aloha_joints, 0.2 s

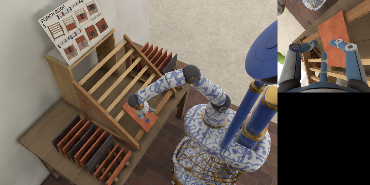R joints -36 34 6 90 -21 77 26, 436 218 923, -5 -44 -90, 91 35 -22, 39, tips 0 -27 146, 24 14 147, -24 14 147. Torso joints 481. Base. Camera -1 963 2173, 35 -53 -78, -84 -54 -1
[-0.629, 0.598, 0.101, 1.568, -0.367, 1.343, 0.458, 0.28, 0.000, -0.027, 0.146, 0.024, 0.014, 0.147, -0.024, 0.014, 0.147, 0.481, 0.000, 0.000, 0.000]

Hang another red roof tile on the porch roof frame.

[-0.581, 0.601, 0.101, 1.517, -0.298, 1.306, 0.476, 0.28, 0.000, -0.028, 0.147, 0.025, 0.014, 0.147, -0.024, 0.014, 0.147, 0.481, 0.000, 0.000, 0.000]
